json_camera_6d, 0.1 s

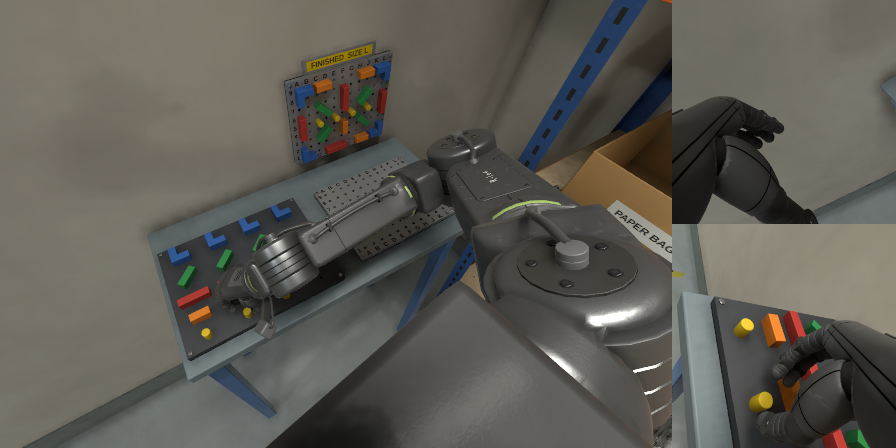R -163 149 575, 0 60 80, -97 -20 15, 30, tips 12 18 104, 20 61 106, 6 61 105, -9 34 55, -18 33 50. L -426 77 280, 0 60 80, 62 62 -47, 81, tips 13 10 103, 18 -89 104, 3 -90 105, -11 -90 102, -24 -88 86. Base. Head -38 53. Camera 1480, 0 -60 -80
{"right": {"position": [-0.163, 0.149, 0.575], "rotation": [-0.252, 0.775, -0.580, -0.968, -0.203, 0.150], "gripper": 0.030, "thumb": [0.012, 0.018, 0.104], "index": [0.020, 0.061, 0.106], "middle": [0.006, 0.061, 0.105], "ring": [-0.009, 0.034, 0.055], "little": [-0.018, 0.033, 0.050]}, "left": {"position": [-0.426, 0.077, 0.280], "rotation": [0.782, -0.496, 0.376, 0.623, 0.625, -0.471], "gripper": 0.081, "thumb": [0.013, 0.010, 0.103], "index": [0.018, -0.089, 0.104], "middle": [0.003, -0.090, 0.105], "ring": [-0.011, -0.090, 0.102], "little": [-0.024, -0.088, 0.086]}, "base": [0.000, 0.000, 0.000], "head": [-0.672, 0.924]}

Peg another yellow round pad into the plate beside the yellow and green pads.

{"right": {"position": [-0.163, 0.152, 0.581], "rotation": [-0.252, 0.774, -0.581, -0.968, -0.203, 0.149], "gripper": 0.025, "thumb": [0.012, 0.023, 0.104], "index": [0.020, 0.055, 0.106], "middle": [0.006, 0.056, 0.105], "ring": [-0.009, 0.034, 0.055], "little": [-0.018, 0.033, 0.050]}, "left": {"position": [-0.426, 0.077, 0.281], "rotation": [0.782, -0.496, 0.377, 0.623, 0.625, -0.470], "gripper": 0.081, "thumb": [0.013, 0.010, 0.103], "index": [0.018, -0.089, 0.104], "middle": [0.003, -0.090, 0.105], "ring": [-0.011, -0.090, 0.102], "little": [-0.024, -0.088, 0.086]}, "base": [0.000, 0.000, 0.000], "head": [-0.672, 0.924]}
